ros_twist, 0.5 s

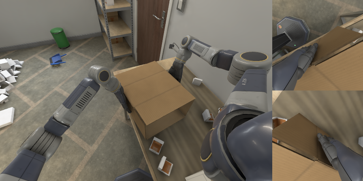R 513 -340 176, -21 89 -40, -9 -42 -90, 30, tips 56 104 74, 26 143 97, 5 155 100, -18 145 97, -40 123 85. L 484 -158 176, 9 -91 -40, 22 -37 90, 28, tips 55 -103 75, 26 -141 100, 4 -153 102, -18 -145 97, -40 -123 85. Base. Head -20 50. Camera 107 -28 679, 60 -22 -77, -34 -94 0

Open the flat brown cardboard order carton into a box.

right_twist: {linear: {x: 0.000, y: 0.007, z: 0.055}, angular: {x: 0.00, y: 0.00, z: 0.00}}
right_gripper: {position: 0.027}
right_thumb: {thumb_x: 0.000, thumb_y: 0.000, thumb_z: 0.000}
right_index: {index_x: 0.002, index_y: 0.001, index_z: -0.003}
right_middle: {middle_x: -0.002, middle_y: -0.002, middle_z: 0.004}
right_ring: {ring_x: 0.000, ring_y: 0.002, ring_z: -0.004}
right_little: {little_x: 0.000, little_y: 0.000, little_z: 0.000}
left_twist: {linear: {x: 0.002, y: -0.009, z: 0.055}, angular: {x: 0.00, y: 0.00, z: 0.00}}
left_gripper: {position: 0.028}
left_thumb: {thumb_x: -0.002, thumb_y: -0.002, thumb_z: -0.003}
left_index: {index_x: 0.000, index_y: -0.001, index_z: -0.002}
left_middle: {middle_x: 0.000, middle_y: 0.000, middle_z: 0.000}
left_ring: {ring_x: 0.000, ring_y: 0.000, ring_z: 0.000}
left_little: {little_x: 0.000, little_y: 0.000, little_z: 0.000}
cmd_vel: {linear: {x: 0.000, y: 0.000}, angular: {z: 0.000}}
head: {pan: 0.00, tilt: 0.00}
